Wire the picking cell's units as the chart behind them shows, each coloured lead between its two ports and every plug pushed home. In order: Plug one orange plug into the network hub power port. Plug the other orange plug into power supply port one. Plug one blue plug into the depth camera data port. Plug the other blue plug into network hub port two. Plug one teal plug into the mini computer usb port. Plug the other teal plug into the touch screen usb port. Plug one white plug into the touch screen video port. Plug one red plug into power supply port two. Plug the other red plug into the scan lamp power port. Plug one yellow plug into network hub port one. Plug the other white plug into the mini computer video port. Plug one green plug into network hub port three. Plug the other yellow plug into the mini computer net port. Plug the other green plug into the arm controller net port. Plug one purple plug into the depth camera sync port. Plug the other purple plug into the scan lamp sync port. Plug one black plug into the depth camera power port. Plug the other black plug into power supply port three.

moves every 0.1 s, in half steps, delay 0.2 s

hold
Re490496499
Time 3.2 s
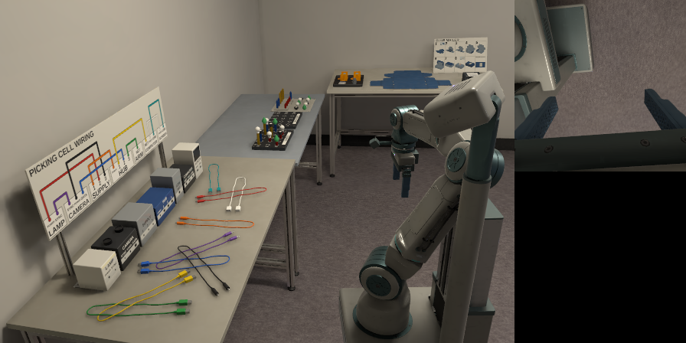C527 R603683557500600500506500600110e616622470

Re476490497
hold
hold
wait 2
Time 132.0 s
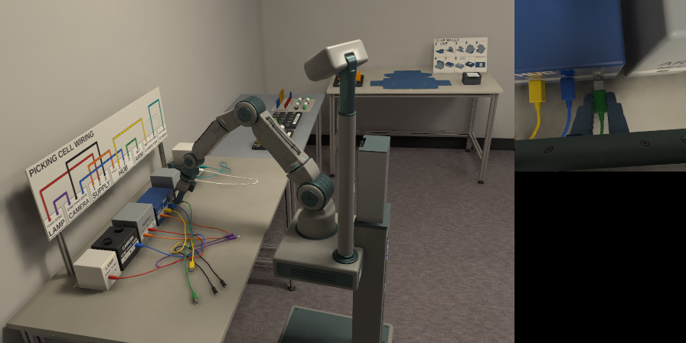C527 R397744666457590511524499597014e485636634

R483500504
R478498504501500501500
R476498506
R476498506
hold
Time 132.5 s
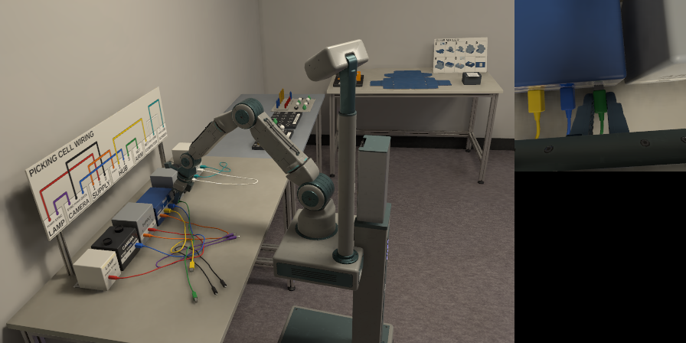C527 R394744667458590511524499597014e483637634

R486498504
hold
hold
R494498500
R500500500
R503500500
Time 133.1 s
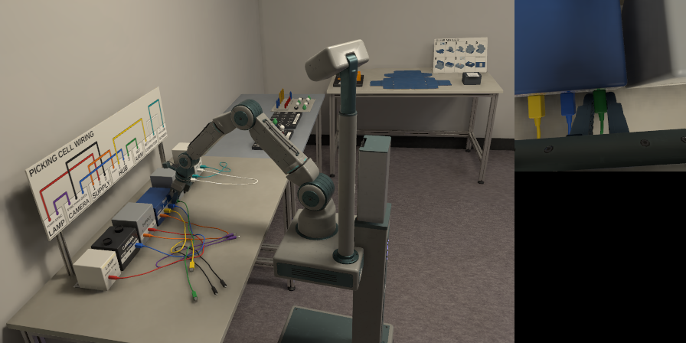C527 R393744667458590511524499597014e482638634

hold
hold
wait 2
R501498499500500500514
hold
hold
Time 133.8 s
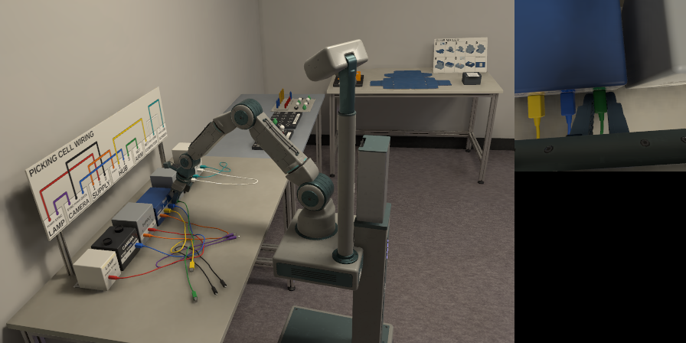C527 R393745667457589512524499597026e483637634

hold
R507488498
R519464490
R532448464500490500500
R538444427500470500500
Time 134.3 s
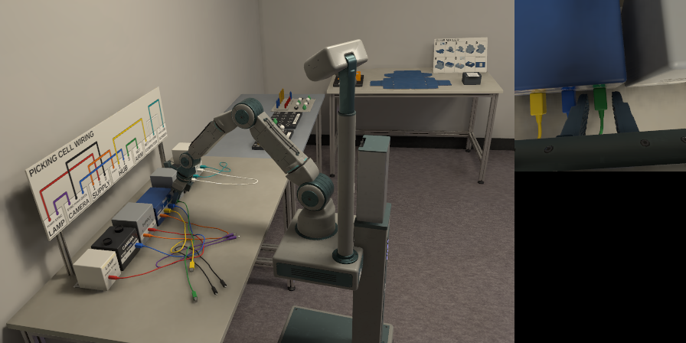C527 R395741666457589512524499597028e486635633

R538456394499452499500
R534474378499438499500
R529490371499428499500
R528496372499424499500
R527494377499424499500
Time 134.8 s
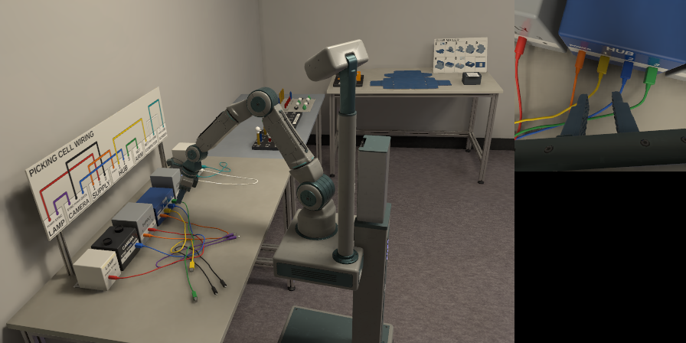C527 R404731640456589492480499598028e500626633

R527494382499424499500
R527496385499424499500
R529494386497424500500
R530494385497424500500
R530494388499424499500
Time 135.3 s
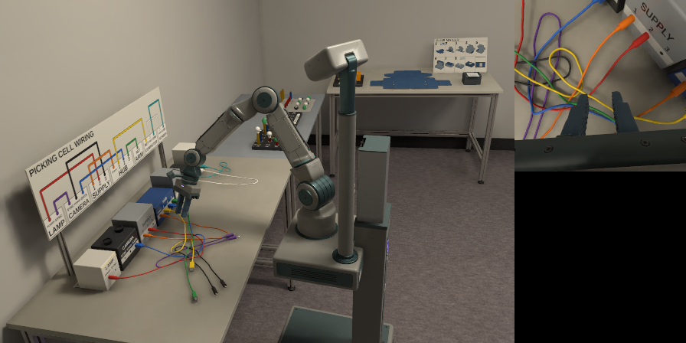C527 R412730608471590466422499562028e501627638

R531496383499426499500
R534496378499426499500
R534510383499430499500
R529538395499438499500
R522556424500454497500
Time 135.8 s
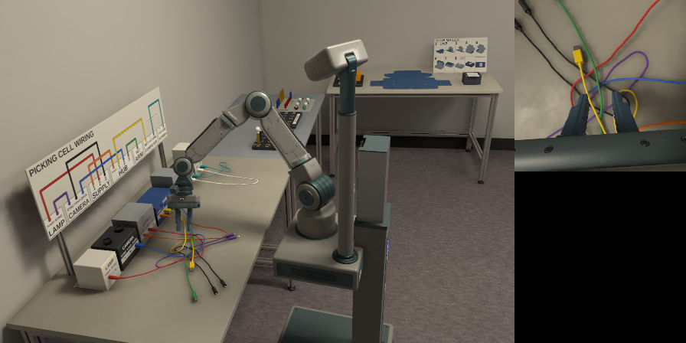C527 R421729578500589455400500499028e490633637

R512554460500476500500
R506538487500490500500
R503518500
hold
hold
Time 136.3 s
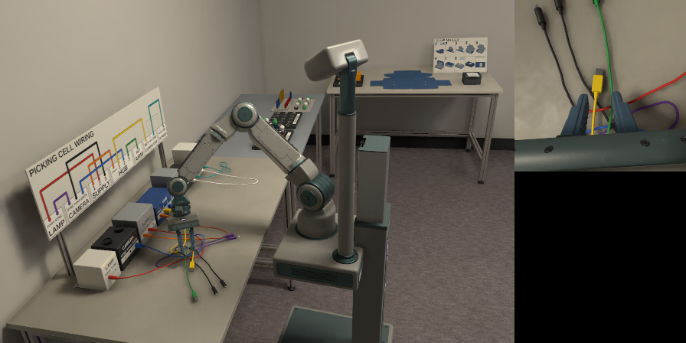C527 R424740567511589456403500476028e480641635

hold
hold
R502502489507508504493
R507504477514514505500
R509506468520518504500
R508510473521522503500
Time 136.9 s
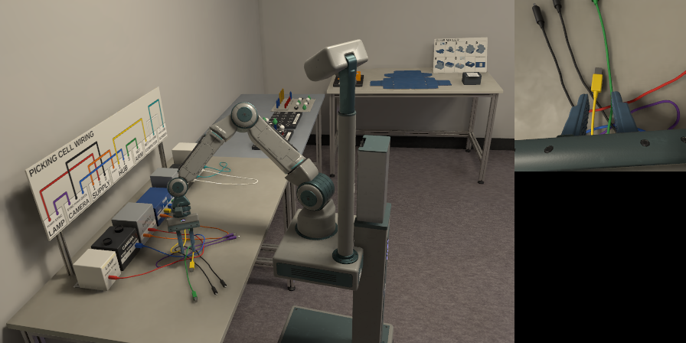C527 R424741566508591459402500480021e480638631

R506524481519520503500
R508538488516514503500
R504544498
R500536503503502500500
R500522506
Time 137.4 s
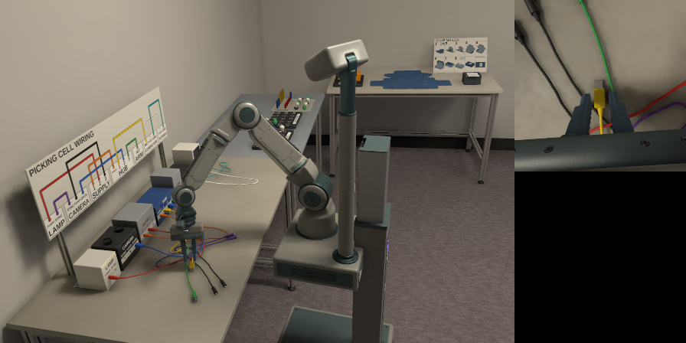C527 R427747560501596473400499495021e480635617

hold
hold
hold
hold
R500500500
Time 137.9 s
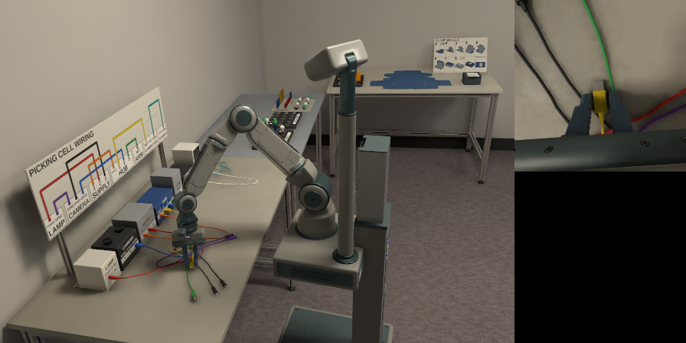C527 R427751561501596474400500496021e478636617

hold
hold
hold
R500502503492500500500
R500504503483500498500
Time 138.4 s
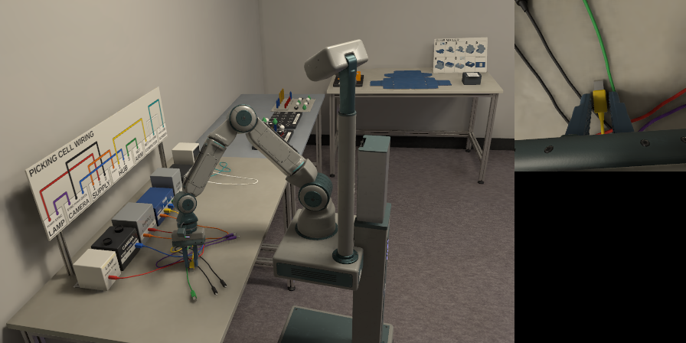C527 R427751561501596474400500496021e478636617

hold
R500502503
R500502500499498501500
hold
R500502500500500500500
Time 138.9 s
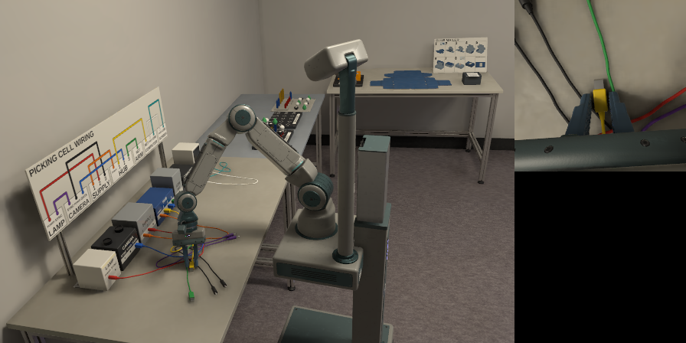C527 R427751561502594466400500496021e478638623

hold
hold
R500502500500500500478
hold
hold
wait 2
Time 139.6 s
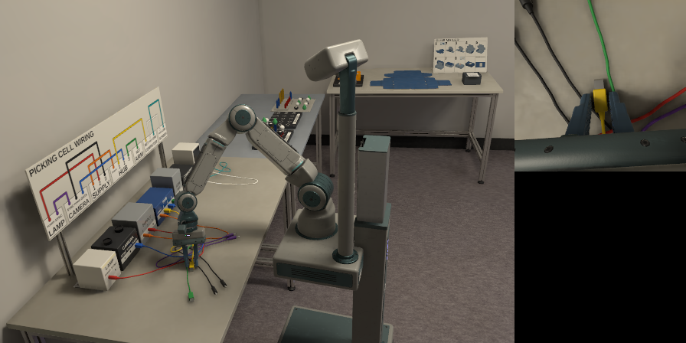C527 R427751561501594466400500495021e478638623

hold
hold
hold
R498472496
R498442487
R498418466497506500500
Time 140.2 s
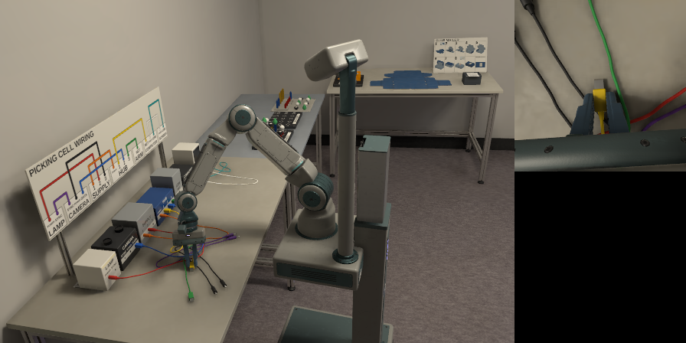C527 R427751561502594466400500495014e478638623

R495412442494512500500
R493412427493516499500
R493416421493518499500
R491418420492518500500
R490416418490520502500
